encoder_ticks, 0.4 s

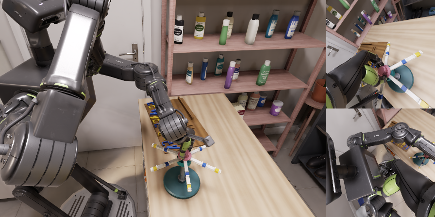R joints 115 38 -56 107 -25 99 -111, 172 -93 528, -82 1 -57, 42 68 -60, 49, tips 15 15 124, 21 79 125, 4 79 125, -12 80 122, -27 82 110. L joints 91 -18 -93 51 68 -115 135, 511 -71 187, 0 0 -100, -31 -95 0, 30, tips 15 -24 124, 23 -69 125, 6 -69 126, -10 -41 66, -21 -39 59. Torso joints 463. Base. Camera 488 -596 759, -9 80 -59, 99 13 2
3351,2479,1413,3266,1765,3173,785,49,15,15,124,21,79,125,4,79,125,-12,80,122,-27,82,110,3081,1845,988,2627,2819,734,3585,30,15,-24,124,23,-69,125,6,-69,126,-10,-41,66,-21,-39,59,463,0,0,2048

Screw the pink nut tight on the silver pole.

3351,2479,1413,3265,1764,3173,785,50,15,15,124,21,80,125,4,79,125,-12,79,122,-27,82,110,3092,1907,977,2771,2784,789,3498,14,15,-31,123,23,-65,125,6,-64,124,-10,-41,65,-21,-39,59,463,0,0,2048
